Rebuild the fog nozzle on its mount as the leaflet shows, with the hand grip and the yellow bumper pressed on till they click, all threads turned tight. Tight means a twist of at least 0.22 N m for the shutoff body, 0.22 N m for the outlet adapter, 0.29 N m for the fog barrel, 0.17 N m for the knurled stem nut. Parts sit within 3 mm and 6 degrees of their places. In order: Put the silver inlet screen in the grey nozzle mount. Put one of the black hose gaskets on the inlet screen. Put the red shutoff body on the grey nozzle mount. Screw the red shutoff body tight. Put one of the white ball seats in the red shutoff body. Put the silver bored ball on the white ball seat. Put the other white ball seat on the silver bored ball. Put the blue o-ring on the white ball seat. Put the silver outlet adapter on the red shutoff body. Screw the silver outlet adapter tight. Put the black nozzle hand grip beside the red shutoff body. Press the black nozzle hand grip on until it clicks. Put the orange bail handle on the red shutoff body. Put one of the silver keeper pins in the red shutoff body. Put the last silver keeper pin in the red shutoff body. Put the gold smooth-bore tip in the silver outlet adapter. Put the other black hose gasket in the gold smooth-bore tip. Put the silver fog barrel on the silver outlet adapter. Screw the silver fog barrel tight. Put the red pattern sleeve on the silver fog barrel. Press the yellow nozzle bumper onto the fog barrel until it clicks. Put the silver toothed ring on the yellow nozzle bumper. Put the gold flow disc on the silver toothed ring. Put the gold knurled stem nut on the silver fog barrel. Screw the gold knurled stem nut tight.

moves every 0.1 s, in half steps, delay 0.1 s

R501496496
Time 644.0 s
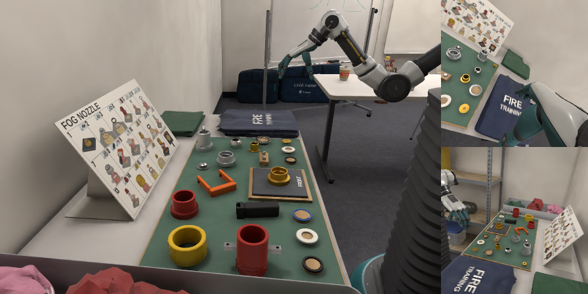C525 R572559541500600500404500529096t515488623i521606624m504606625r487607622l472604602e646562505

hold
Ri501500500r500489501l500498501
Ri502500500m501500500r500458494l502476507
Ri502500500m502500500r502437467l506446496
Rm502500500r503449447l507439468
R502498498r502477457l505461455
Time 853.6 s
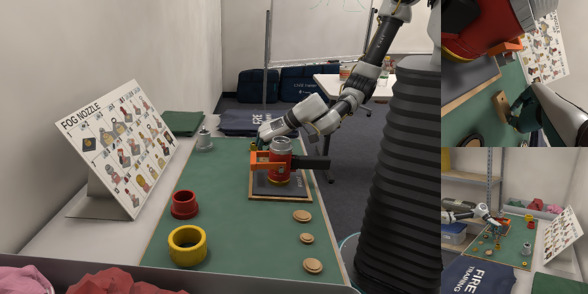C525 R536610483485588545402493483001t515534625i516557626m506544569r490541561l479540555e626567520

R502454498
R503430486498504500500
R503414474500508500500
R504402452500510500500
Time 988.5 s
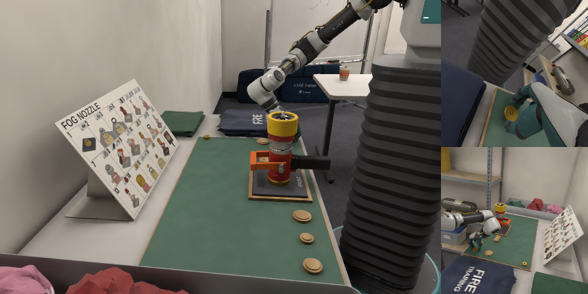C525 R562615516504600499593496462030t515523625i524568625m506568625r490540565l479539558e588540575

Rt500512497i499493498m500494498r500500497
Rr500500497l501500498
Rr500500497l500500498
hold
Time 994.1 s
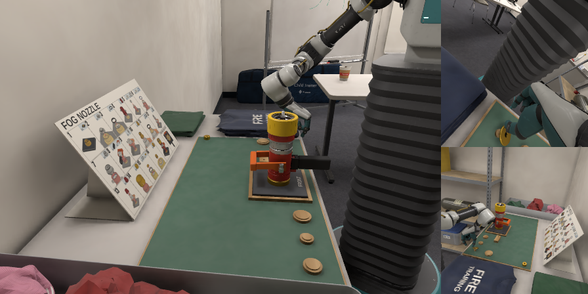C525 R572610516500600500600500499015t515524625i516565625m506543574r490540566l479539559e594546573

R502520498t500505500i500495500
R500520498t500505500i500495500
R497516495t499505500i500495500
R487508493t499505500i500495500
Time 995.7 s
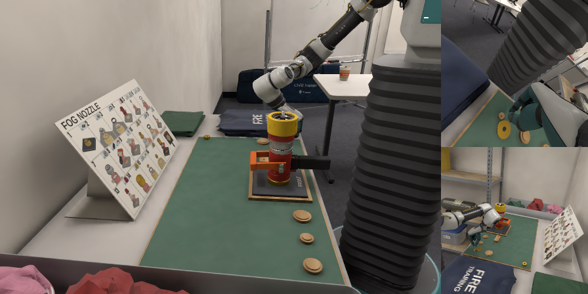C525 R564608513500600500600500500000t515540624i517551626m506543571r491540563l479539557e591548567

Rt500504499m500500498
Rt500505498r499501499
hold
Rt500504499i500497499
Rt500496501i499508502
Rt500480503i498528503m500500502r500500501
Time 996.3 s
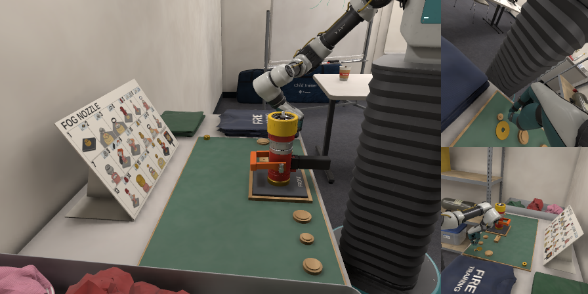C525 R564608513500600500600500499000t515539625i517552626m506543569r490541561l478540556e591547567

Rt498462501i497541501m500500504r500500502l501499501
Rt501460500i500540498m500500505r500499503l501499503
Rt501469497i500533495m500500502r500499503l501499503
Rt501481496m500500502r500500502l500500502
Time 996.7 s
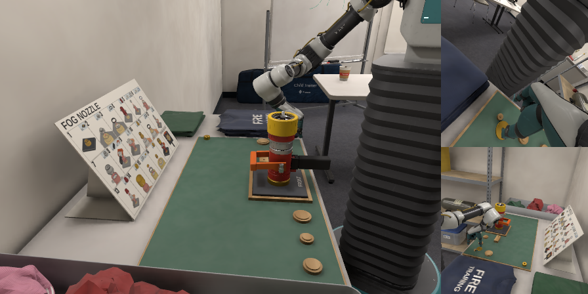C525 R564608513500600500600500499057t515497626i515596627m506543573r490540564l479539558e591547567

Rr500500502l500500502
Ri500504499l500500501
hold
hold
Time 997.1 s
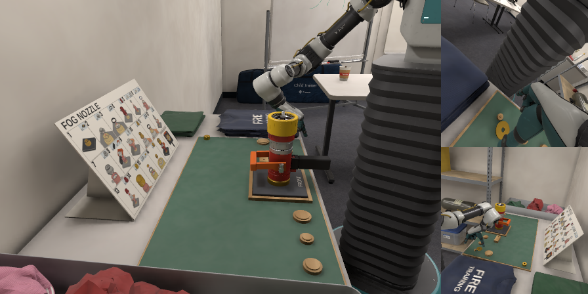C525 R564608513500600500600500499071t515488623i515605624m506543575r490540566l479539560e591547567

R481494492500508502500t500506501i500497501
R462494486500516502500t500516501i500485502
R462504486500518500500t500516498i500484500
R474516488500514500500t500513494i500487496
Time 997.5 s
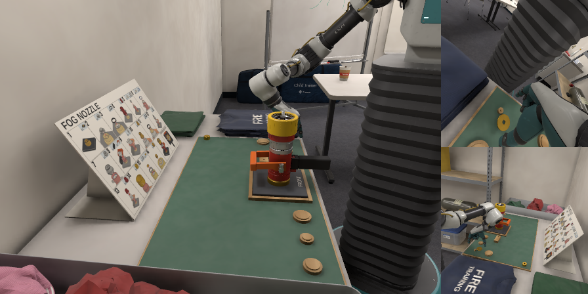C525 R558608511500600500600500491051t515502624i515592626m506543575r490540566l479539560e588547565

R489514494500508500500t501512486i500489486
Rt501510485i501489483
R502498498t500505494i500494494
Rt499504497i500498500m500500498r500500499l500500499
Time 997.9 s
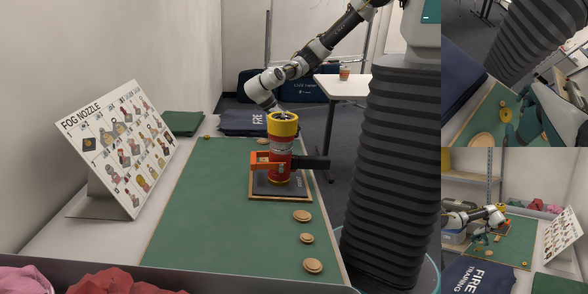C525 R557611511500600500599500487031t516515609i516578610m506543575r490540566l479539560e589548563

Rt499500500i500501500m500501500r501500500l501500500
Rt500502499i501497497m500500499r500500499l500500499
Rt501504499i501495496m500500497r500500497l501500497
Rt501505499i501494498
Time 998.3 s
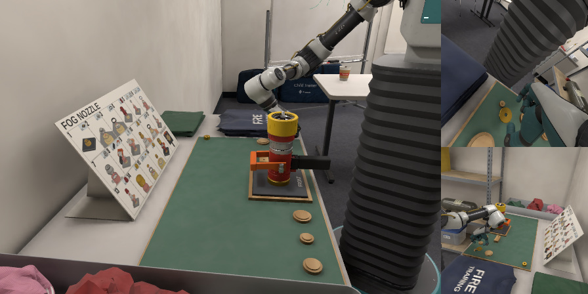C525 R557611511500600500599500487028t515517609i516576609m506543573r490540565l479539558e589548563

Rt500497499i499503498m500500499r500500499l501500500
R500500498t500499498i499503499m500500503r500500502l500500502
R500512500
R500522498r500500502l500500502
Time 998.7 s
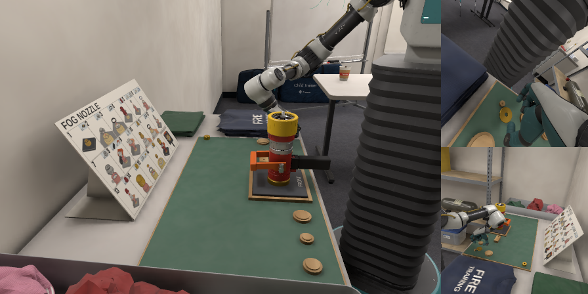C525 R557612511500600500599500488028t516518607i516577608m506543574r490540565l479539558e589549562

R500528498500500502500
R502530498
R502528500
R502524498
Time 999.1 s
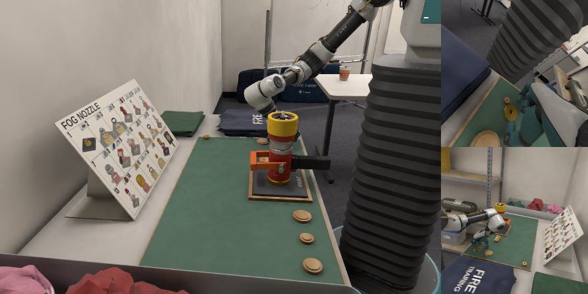C525 R557618511499600500599501487027t516518607i516577608m506543574r490540566l479539560e592552558

R500512500500500500500
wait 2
Ri500499500
Rt501505500i501495500
hold
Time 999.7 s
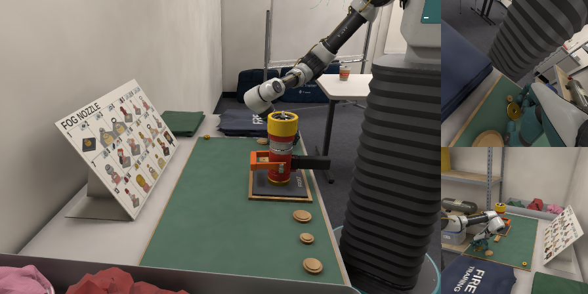C525 R557620511500600500599500487027t516518607i516576607m506543574r490540566l479539560e592553557

Ri501495500
Ri500495500
Ri500495501
Rt499496500i500495501
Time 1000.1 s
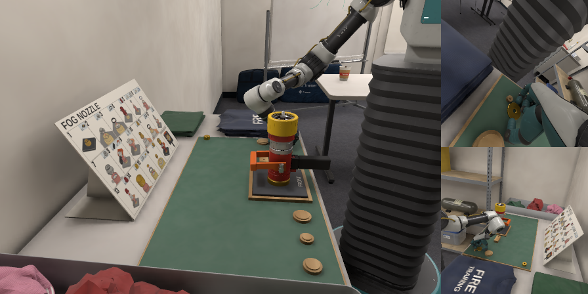C525 R557620511499600500599500487019t517523607i517570607m506543574r490540566l479539560e592553557

Rt499499499i500498499
Rt500502499i501497498m500500497r500500498l500500498
Rr500500497
Rt501504499i501497499m500500497l501500497
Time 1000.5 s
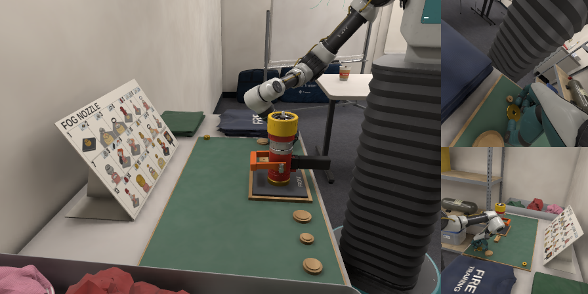C525 R556620511499600500599501487019t516522606i517568607m506544572r490540565l479539559e592553557

R502498498t500503499i500496499m500500497r500500497
Rm500500497r500500497l501501497
Rm500500497r500500497
R502488498
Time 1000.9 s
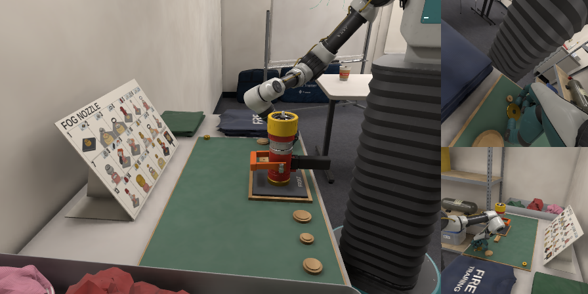C525 R557620511499600500599501487018t517523607i517569607m506544569r490540561l479540555e592553557

R500472498m500500497r500501498l500500498
R507456506500500502500
R519448518t499500499m500501498l500501499
R529462525i500497499m500501501r499501500
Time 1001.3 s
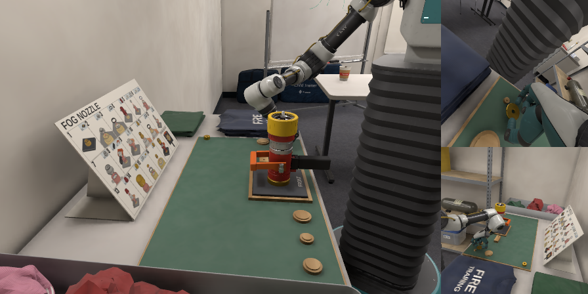C525 R557614511499600500599501488018t517523607i517569608m506544566r491541559l479540553e590548565

R528488522500500498500i501496499m500500501l500500501
R519504514i501497499
R509504506m500500501r500500501
hold
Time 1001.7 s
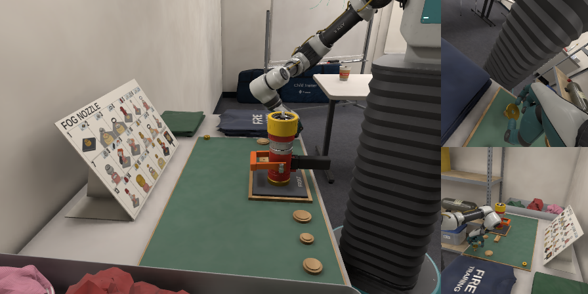C525 R562612516499600500599501488019t516522606i518568608m506544566r490541559l478540554e590545570

Rm500500501
hold
R501502496
R501512494
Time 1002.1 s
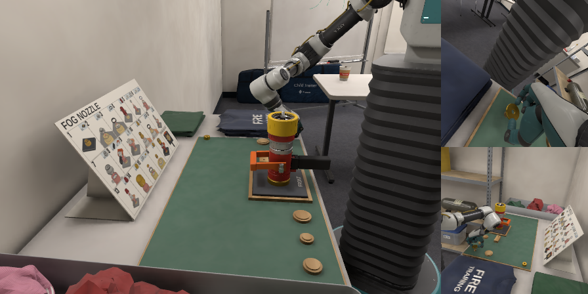C525 R562612516499600500599501488019t516522606i518568608m506544567r490541560l478540554e590545570

R503518495
R503520497l500500501
R502514498i500499500
Rt500499500i500501500l500500499
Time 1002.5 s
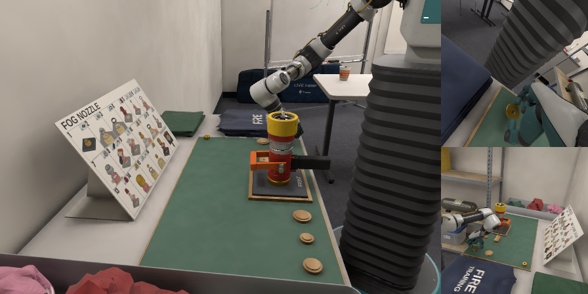C525 R562616515499600500599500487019t516522606i518568608m506544567r490541560l478540555e592549567

Rt500497500i500502500l500500499
Rt499495500i499506500
Rt500496500i499507500m500500503r500500502l501499502
Ri499506500m500500505r500500503l501499504
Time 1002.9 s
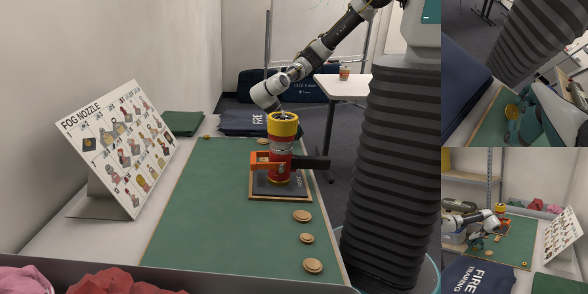C525 R562617515499600500599501487024t516519606i517572608m506544568r490541560l478540554e592549567

Rm500500505r500501503
Rm500500504r500500502l500500503
Rr500500502
Rl500500502
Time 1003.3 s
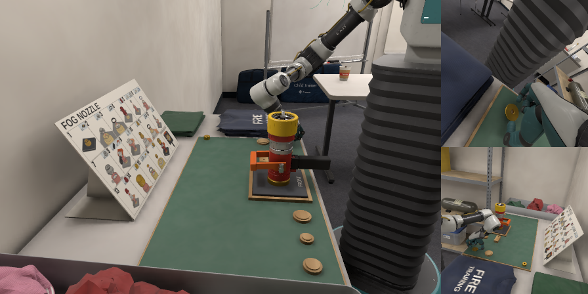C525 R562617515499600500599501487028t516518606i516576608m506544574r490541564l478539559e592549567

Rr500500502
Rr500499501
Rr500499501
R500490498
R500480498
R500474498
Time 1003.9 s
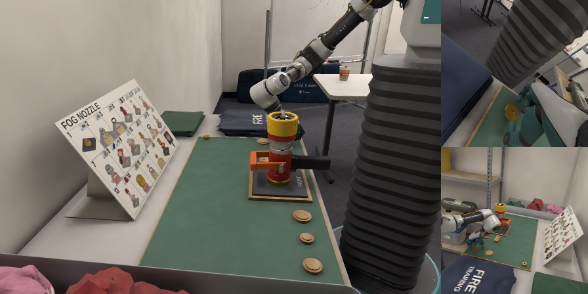C525 R562615515499600500599501488028t516518606i516576608m506544574r490540566l478539560e592548568

R502472498
R502478498
hold
R502496498
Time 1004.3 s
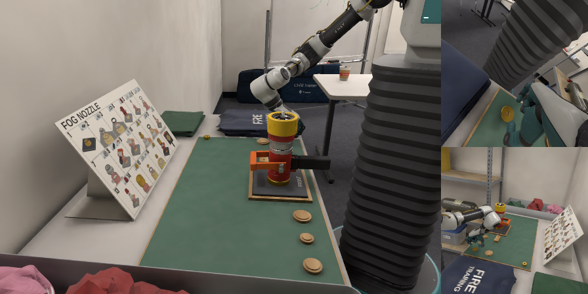C525 R562612515499600500599501488028t516518606i516576608m506544574r490540566l478539560e590545570

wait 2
Rt500499501i500501502m500500501
Rt501495509i500508511m499501514
Rt502485516i502519516m499514535
Rt501476515i506524513m499545547
Rt498476508i506516506m501554535
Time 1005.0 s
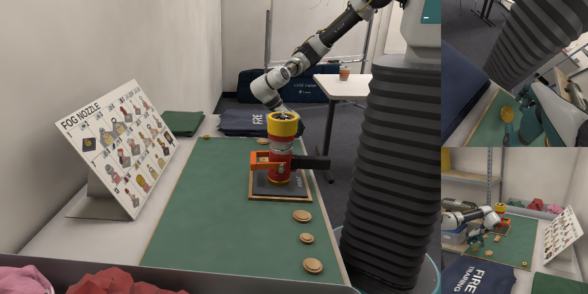C525 R562612515499600500599501488048t518508619i517592623m505550600r490540566l478539560e590545570

Rt499485501m501545515
Rt498494499i503503499m501525501
hold
Rt499501500i501500500m500500499
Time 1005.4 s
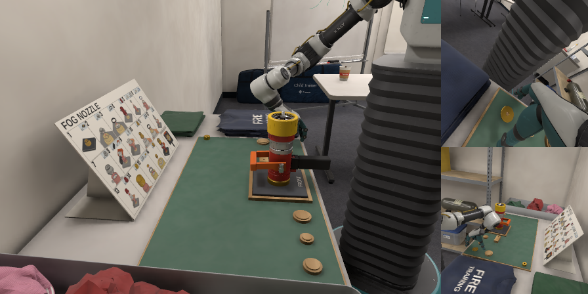C525 R562612515499600500599501487096t516488623i523603625m506604626r490540566l478539560e590545570

R500488502500500498500t499512501i500490500m500488500
R497474503499500496500i500490500m500487500
R497472505499500494500t500514500i500491499m500487500
R499484504499500494500t500512500i500491499m500488500
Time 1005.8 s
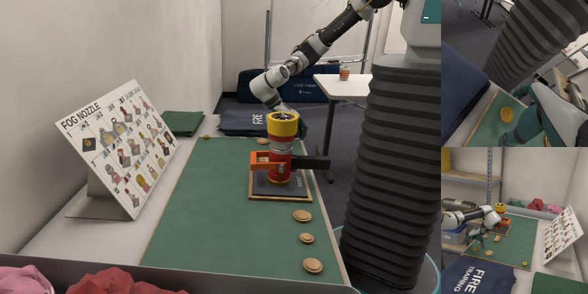C525 R562609516501600499599499488079t515499624i523593626m506594625r490540566l478539560e587542572

R500496502t500513500i500489500m500488500
Rt500508500i500495500m500495500
Rt500505500i500495500m500496500
Rt500503500i500498500l501500499
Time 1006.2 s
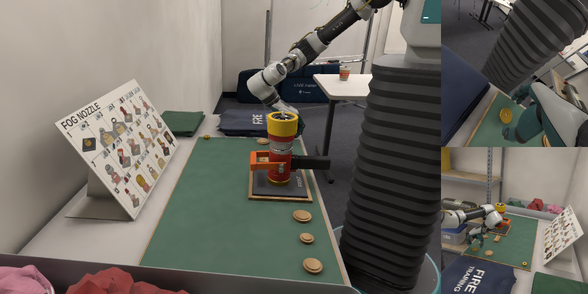C525 R561608516504600499599496487055t515512624i523583625m506582625r490540566l478539560e587541572

Rt499500500i500499500m500499500l501500500
R502508498t500502500i500499500m500499500
R503524497t500507500i500496500m500496500r500500498l500500499
R503532497502500500500t500503500i500498500m500499500r499500500l499500500
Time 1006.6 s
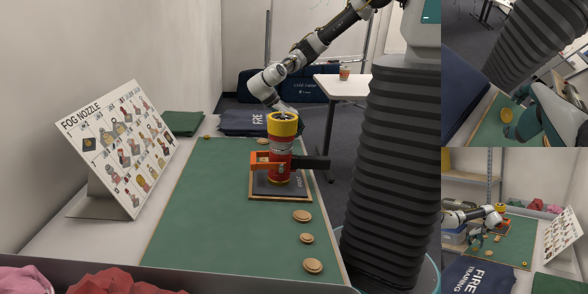C525 R562610516504600499599496487049t515515624i523580625m506580625r490540566l479539559e588543570

R502528498t500498500r500500501l500500501
R502518498t500496500r500500501l500500501
hold
hold
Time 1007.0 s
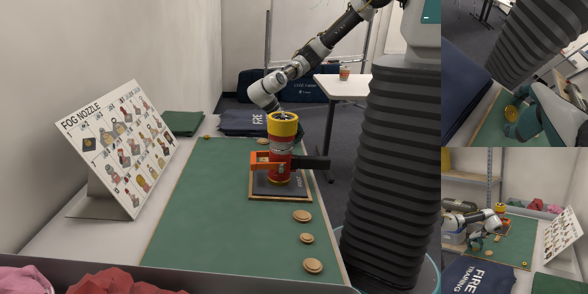C525 R562615516504600500599496487050t515514624i523579625m506579625r490540566l478539560e591547567

Rt500501500i500499500m500499500
Rt500505500i500495500m500495500
hold
Rt500505500i500495500m500495500
Rt500504500i500495500m500495500
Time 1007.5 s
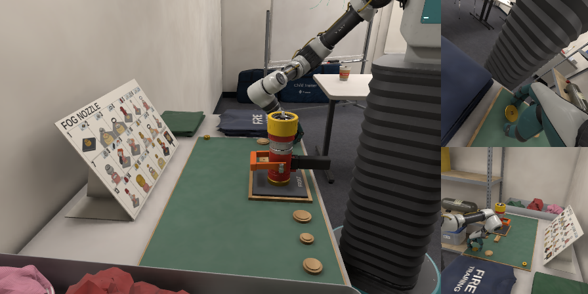C525 R562615516503600500599497487042t515518624i523575625m506575625r490540566l478539560e591547567

Rt500504500i500495500m500495500
Rt500504500i500495500m500495500
Rt500504500i500495500m501495500
Rt500499500i500498500m501495500
